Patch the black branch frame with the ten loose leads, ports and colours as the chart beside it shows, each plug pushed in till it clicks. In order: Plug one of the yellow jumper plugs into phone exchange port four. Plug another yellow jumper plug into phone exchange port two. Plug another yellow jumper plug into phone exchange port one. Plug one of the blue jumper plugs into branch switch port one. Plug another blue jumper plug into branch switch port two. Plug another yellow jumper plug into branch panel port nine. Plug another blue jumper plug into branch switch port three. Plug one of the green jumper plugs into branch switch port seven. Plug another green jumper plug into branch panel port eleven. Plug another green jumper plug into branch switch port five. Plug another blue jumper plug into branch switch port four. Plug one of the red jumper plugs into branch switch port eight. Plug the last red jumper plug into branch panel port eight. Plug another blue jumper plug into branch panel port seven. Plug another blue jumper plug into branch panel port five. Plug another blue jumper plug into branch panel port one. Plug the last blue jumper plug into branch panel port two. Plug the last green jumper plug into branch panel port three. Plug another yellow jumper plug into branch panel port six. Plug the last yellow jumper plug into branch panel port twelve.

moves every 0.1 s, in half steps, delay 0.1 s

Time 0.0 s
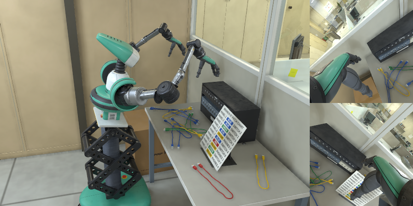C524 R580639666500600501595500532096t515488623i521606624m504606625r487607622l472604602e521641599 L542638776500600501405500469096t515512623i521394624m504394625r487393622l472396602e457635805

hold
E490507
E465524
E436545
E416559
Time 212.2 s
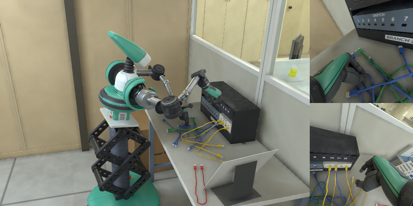C524 R594682657505598520596500472014t515526624i515568626m506544574r490540566l479539559e524655582 L562751718531595495473503404000t515464625i517451625m507456575r490460566l478461560e507669764

Lt500491499
Lt500491499
Lt501489496i501507497m500500499
Lt504472489i505523489m500500497r500500498l501500498
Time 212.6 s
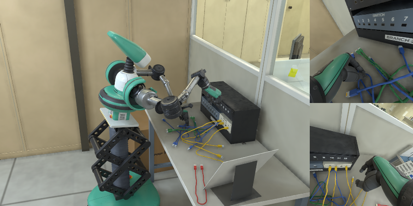C524 R594682657505598520596500472014t515526624i515568626m506544574r490540566l479539559e524655581 L562751718531595495473503404000t514461626i517451625m507456575r490460566l478461560e507669764

Lt506459479i507535478r500500497
Lt508454475i509537474m500500497r500500497l501499497
Lm500500497r500500497l501500497
Lt512466480i506525480m500500497r500500497l501500498
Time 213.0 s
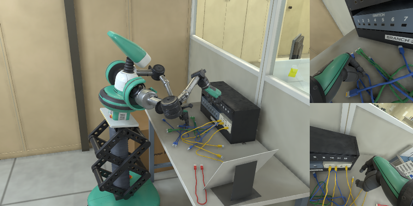C524 R594682657505598520596500472014t515526624i515568626m506544574r490540566l479539559e524655581 L562751718531595495473503404000t508450622i519463620m507456572r490460563l479461557e507669764

Lt512471483i504518485m500500497r500500497l500500498
Li503512490m500500497r500500497l500500498
Li503511491m500500497l500500498
Lm500500497r500499497l500499498
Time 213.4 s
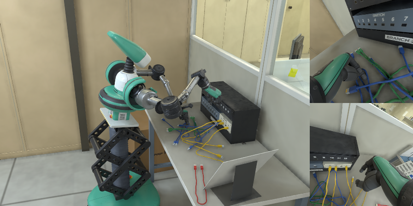C524 R594682657505598520596500472014t515526624i515568626m506544574r490540566l479539559e524655582 L562751718531595495473503404000t507443619i521474613m506452569r490460560l479460554e507669764

Li503513489l500499498
Lt511476486m500501498l500499498
Lt511477486r500499499
Ll500499499
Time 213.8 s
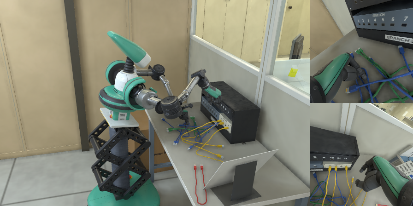C524 R594682657505598520596500472014t515526624i515568626m506544574r490540566l479539559e524655582 L562751718531595495473503404000t508441618i521473614m506450569r490459557l478459552e507669764

Lm500501499r500499499
Lr499499499
Lr499499499
hold
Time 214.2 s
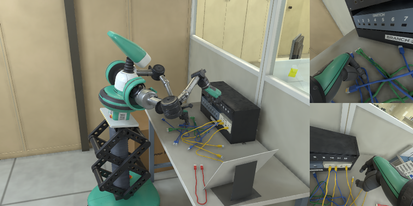C524 R594682657505598520596500472014t515526624i515568626m506544574r490540566l479539559e524655582 L562751718531595495473503404000t508440618i521473614m506449569r490458556l478458551e507669764

Lt511478487r500499500
hold
hold
hold
Li503512490
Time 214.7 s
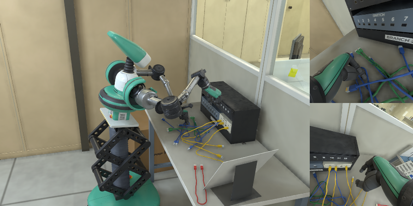C524 R594682657505598520596500472014t515526624i515568626m506544574r490540566l479539559e524655582 L562751718531595495473503404000t509440617i521473614m506449569r490457556l478458551e507669764

Lt510479487
hold
hold
hold
hold
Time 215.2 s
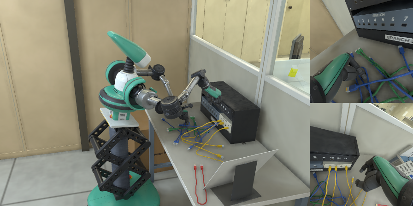C524 R594682657505598520596500472014t515526624i515568626m506544574r490540566l479539559e524655582 L562751718531595495473503404000t509439617i521473614m506449569r490457556l478458551e507669764

hold
hold
Lt509480488
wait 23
L499496506
L498490514
L494486528
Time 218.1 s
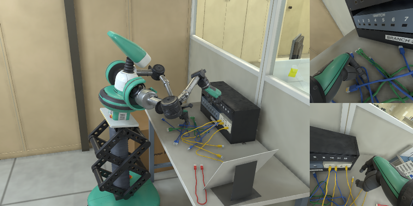C524 R594682657505598520596500472014t515526624i515568626m506544574r490540566l479539559e524655582 L562750719531595495473503404000t510439617i522474613m506449569r490457556l478458551e507669764

L491486540
L489490548
L488492552
L489494543
